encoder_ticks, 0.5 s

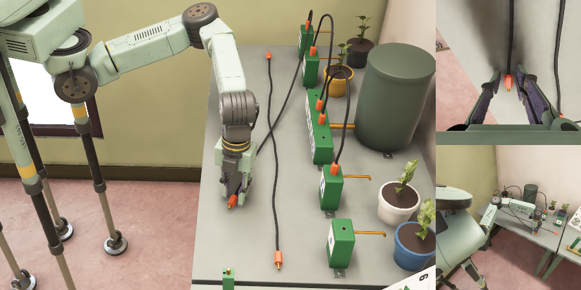R joints -40 104 87 104 75 86 -153, 705 -121 25, 0 -5 -100, 100 -2 0, 30. Torso joints 559. Base. Camera 939 -894 905, -25 70 -67, 95 33 -1
1590,3234,3043,3230,2896,3032,312,30,559,0,0,2048

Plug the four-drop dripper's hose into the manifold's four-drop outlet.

1590,3231,3049,3232,2901,3027,311,0,559,0,0,2048
